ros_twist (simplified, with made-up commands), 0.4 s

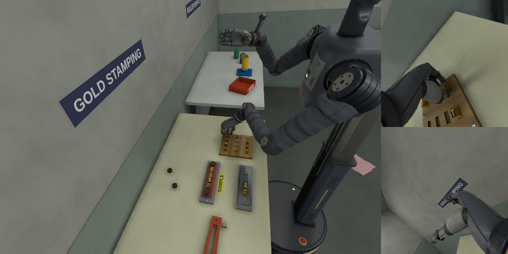R 433 -83 1457, 5 98 17, 98 -9 20, 96, tips 15 -12 123, 21 106 124, 4 106 125, -13 107 122, -28 104 102. L 450 -87 882, 0 14 -99, -100 2 0, 4, tips 15 -33 124, 16 -59 125, 6 -44 73, -10 -40 65, -21 -39 58. Base. Camera 396 820 1726, 23 -73 -65, -97 -23 -9

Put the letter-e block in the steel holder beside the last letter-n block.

right_twist: {linear: {x: 0.000, y: 0.000, z: 0.000}, angular: {x: 0.00, y: 0.00, z: 0.00}}
right_gripper: {position: 0.096}
right_thumb: {thumb_x: 0.000, thumb_y: 0.000, thumb_z: 0.000}
right_index: {index_x: 0.000, index_y: 0.000, index_z: 0.000}
right_middle: {middle_x: 0.000, middle_y: 0.000, middle_z: 0.000}
right_ring: {ring_x: 0.000, ring_y: 0.000, ring_z: 0.000}
right_little: {little_x: 0.000, little_y: 0.000, little_z: 0.000}
left_twist: {linear: {x: -0.005, y: 0.009, z: 0.046}, angular: {x: 0.00, y: 0.01, z: -0.06}}
left_gripper: {position: 0.000}
left_thumb: {thumb_x: 0.000, thumb_y: -0.008, thumb_z: -0.003}
left_index: {index_x: 0.000, index_y: 0.006, index_z: -0.003}
left_middle: {middle_x: 0.000, middle_y: 0.000, middle_z: -0.006}
left_ring: {ring_x: 0.000, ring_y: 0.000, ring_z: -0.006}
left_little: {little_x: 0.001, little_y: 0.000, little_z: -0.006}
cmd_vel: {linear: {x: 0.000, y: 0.000}, angular: {z: 0.000}}
